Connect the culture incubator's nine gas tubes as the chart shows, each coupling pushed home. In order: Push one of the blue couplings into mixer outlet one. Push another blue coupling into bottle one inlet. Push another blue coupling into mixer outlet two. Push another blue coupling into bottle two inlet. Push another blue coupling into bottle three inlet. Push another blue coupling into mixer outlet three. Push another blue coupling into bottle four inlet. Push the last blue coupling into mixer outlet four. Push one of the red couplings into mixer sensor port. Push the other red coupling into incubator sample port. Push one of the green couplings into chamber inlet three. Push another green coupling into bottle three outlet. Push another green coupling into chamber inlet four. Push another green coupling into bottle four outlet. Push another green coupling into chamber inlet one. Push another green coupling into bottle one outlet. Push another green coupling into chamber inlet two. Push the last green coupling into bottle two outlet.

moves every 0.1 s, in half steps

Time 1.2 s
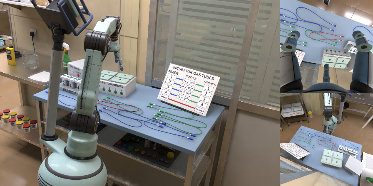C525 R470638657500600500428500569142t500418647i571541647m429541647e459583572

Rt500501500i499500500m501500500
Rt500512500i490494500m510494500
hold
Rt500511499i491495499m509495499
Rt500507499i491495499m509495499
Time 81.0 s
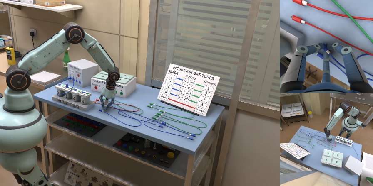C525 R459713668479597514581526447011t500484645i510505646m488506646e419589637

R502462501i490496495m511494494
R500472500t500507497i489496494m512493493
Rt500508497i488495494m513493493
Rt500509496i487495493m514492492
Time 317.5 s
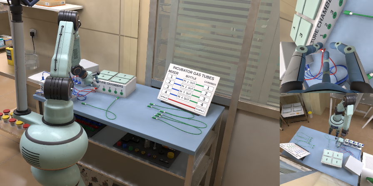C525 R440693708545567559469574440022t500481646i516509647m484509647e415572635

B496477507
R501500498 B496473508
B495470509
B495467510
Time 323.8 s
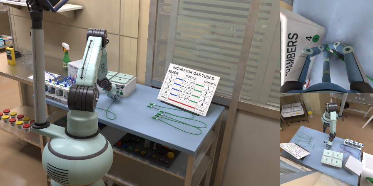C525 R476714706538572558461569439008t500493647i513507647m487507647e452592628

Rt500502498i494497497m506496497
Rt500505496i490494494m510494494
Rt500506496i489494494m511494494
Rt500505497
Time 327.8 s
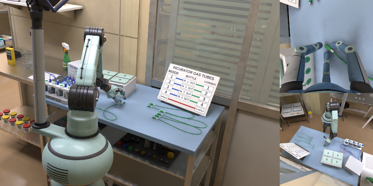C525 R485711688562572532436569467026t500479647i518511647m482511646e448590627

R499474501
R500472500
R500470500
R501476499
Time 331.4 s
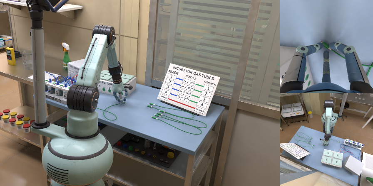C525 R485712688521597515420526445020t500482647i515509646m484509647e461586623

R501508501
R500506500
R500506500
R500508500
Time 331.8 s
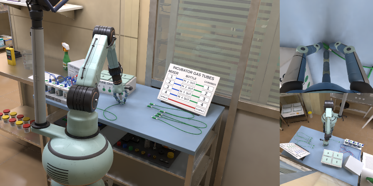C525 R486714688521597515421526445020t500482647i515509646m484509647e461587623

R500508500
R500500500
hold
hold
hold
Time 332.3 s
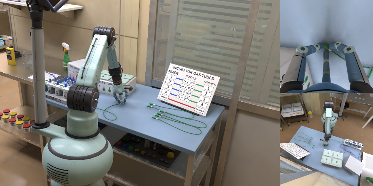C525 R486714688521597515421526445020t500482647i515509646m484509647e461588624

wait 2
R499502501
R499504501
R500508500
hold
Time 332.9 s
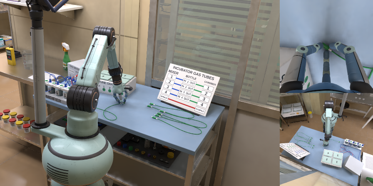C525 R485714688521597515421526445020t500482646i515509646m484509647e461588624

R500506500
R501506501
R503506503
R504506501
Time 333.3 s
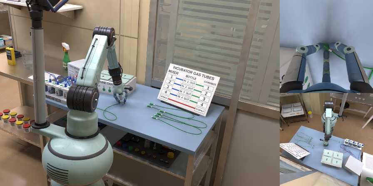C525 R486714689521597515421526445019t500483646i515509646m484509647e461588624

R504506501
R503506503
hold
hold
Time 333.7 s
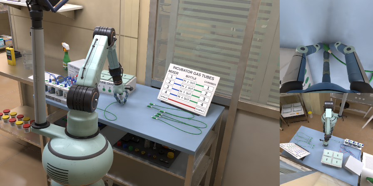C525 R486714689521597515421526445020t500482646i515509646m484509647e462589624

Rt500500501
hold
hold
hold
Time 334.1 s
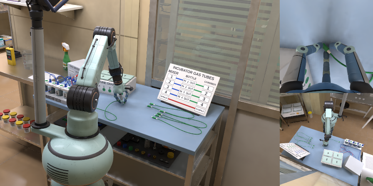C525 R486714689521597515421526445020t500481647i515509646m484509647e462589624

Ri497498500m504498500
Ri496498500m505497500
Rt500501499i496498500
Ri496498500m506497499
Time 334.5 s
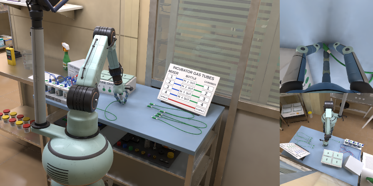C525 R486714689521597515421526445016t500481647i513507647m487507647e462589624

Ri496497500m501499499
Rt500507497i493496496m509495495
hold
R500498500i493497495
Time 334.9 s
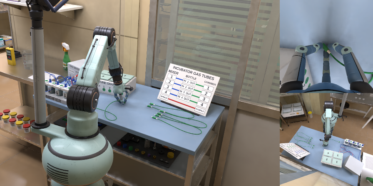C525 R486715689521597515421526445014t500481646i511506647m488506647e462589624

R500488500t500508498i492496496m510495495
R500474500t500508497i491495495m510494494
R500464500i489495495m511494494
R500472500t500507497i488494493m512493493
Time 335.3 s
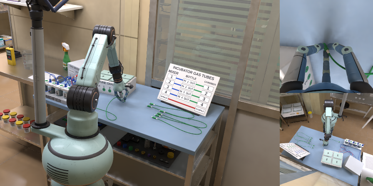C525 R486710689521597515421526445010t500484646i511505646m490505646e461586622

R500488500i487494493m513493493
Rt500508496i486494492m514493492
Rt500509495i485494491m515493491
Rt500510495m516493490
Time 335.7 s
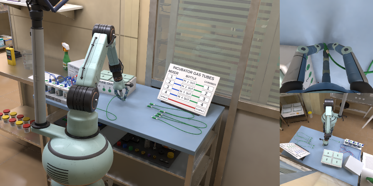C525 R486708689521597515421526445009t500485645i510505646m490505646e461585621

R499496501503498497500t500511495i483493490m517492490
R499492504504496493500i483492489m518491489
R496486507506492489500t500512494i482492488m519491488
R493484507506488486500i481491487m520490487
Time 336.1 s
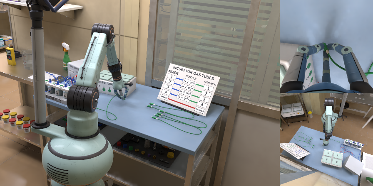C525 R486706690525595518424531443009t500485645i510505645m490505646e460583621

R492480509508486483500t500513493i480491487m521490486
R489478511511484480500t500514493i479490487m522489486
R483474511511482480500t500515492i478490485m523489484
R480474511511482480500
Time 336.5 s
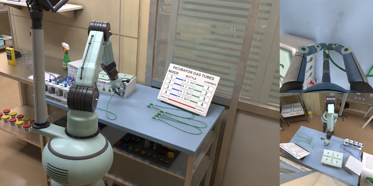C525 R484701692535589529436545437008t500485645i510505645m490505646e455580618

R479476510511482480500t500516491i476489483m525488482
R476478510511482480500
R473482510513482482500
R470488510513480482500
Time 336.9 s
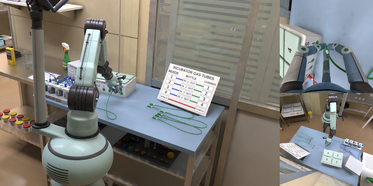C525 R479696695543581541452559435008t500486645i510505645m491505646e451577616

R469496514513478482500
R468506516514478480500
R468518516514478480500
R466526517515478482500t500516491i475489482m526488482
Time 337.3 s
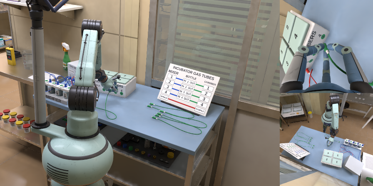C525 R472697698546569556473571435008t500486645i510505645m491505646e446580619

R470532519517478483500
R477536514517480486500
R483536511515482487500
R489532511513484490500
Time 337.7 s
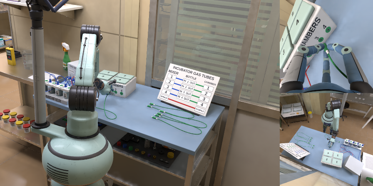C525 R467704702544557570491580441008t500486645i510505645m491505646e443588626

R493524510510488493500
R496516507507492496500
R499508504
R499502501501498499500
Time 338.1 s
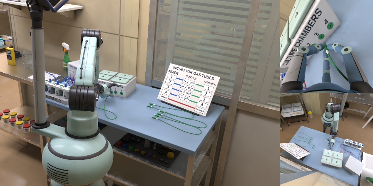C525 R465708704541552575497583445008t500486645i510505645m491505646e444593630

R500500500
hold
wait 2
R501500501
R504502504
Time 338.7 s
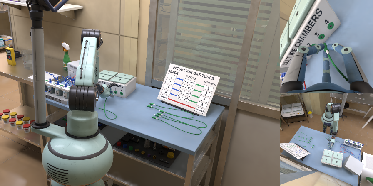C525 R465708704541551576498583445008t500486645i510505645m491505646e444594630

R506502508
R507502510500498500500i474490482
R507502510
R507504507
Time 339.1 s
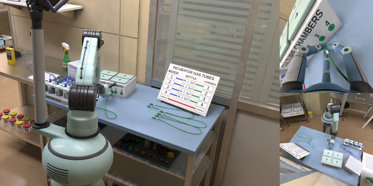C525 R467708706540551576498583445008t500486645i509506645m491505646e445595630

R506504508
R506502508
R507502510
R507502510500498500500
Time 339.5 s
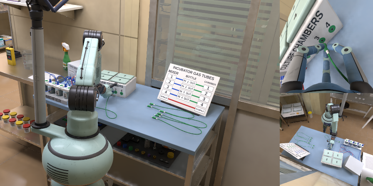C525 R468709708540551576498583445008t500486645i509506645m491505646e446596631

R506500508m527489481
R504500510
R503500508
R503500508
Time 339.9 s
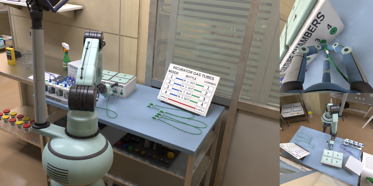C525 R469709710540551576499583445008t500486645i509506645m491506646e447596631

R504500507
R504502507
R504504507
R506506508
